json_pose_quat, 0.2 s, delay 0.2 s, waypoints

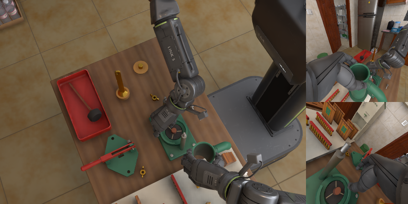R 509 36 96, 1 0 -100, 98 18 1, 27, tips 13 12 104, 12 66 105, 5 36 62, -9 34 56, -18 33 50. L 480 199 313, -33 -55 -76, -86 51 0, 51, tips 12 -8 105, 17 -72 106, 3 -73 105, -12 -67 102, -23 -68 92. Base. Camera 664 347 1148, -14 -36 -92, -90 43 -3
{"right": {"position": [0.509, 0.036, 0.096], "rotation": [0.004, 0.639, 0.769, 0.001], "gripper": 0.027, "thumb": [0.013, 0.012, 0.104], "index": [0.012, 0.066, 0.105], "middle": [0.005, 0.036, 0.062], "ring": [-0.009, 0.034, 0.056], "little": [-0.018, 0.033, 0.050]}, "left": {"position": [0.480, 0.199, 0.313], "rotation": [0.299, 0.463, -0.817, 0.170], "gripper": 0.051, "thumb": [0.012, -0.008, 0.105], "index": [0.017, -0.072, 0.106], "middle": [0.003, -0.073, 0.105], "ring": [-0.012, -0.067, 0.102], "little": [-0.023, -0.068, 0.092]}, "base": [0.000, 0.000, 0.000]}

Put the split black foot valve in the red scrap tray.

{"right": {"position": [0.470, 0.037, 0.070], "rotation": [0.001, 0.643, 0.766, -0.003], "index": [0.013, 0.067, 0.105], "little": [-0.018, 0.033, 0.049]}, "left": {"position": [0.481, 0.199, 0.316], "rotation": [0.302, 0.465, -0.815, 0.171], "gripper": 0.036, "thumb": [0.017, -0.058, 0.084], "index": [0.017, -0.041, 0.099], "middle": [0.004, -0.055, 0.102], "ring": [-0.011, -0.060, 0.101], "little": [-0.023, -0.067, 0.092]}}
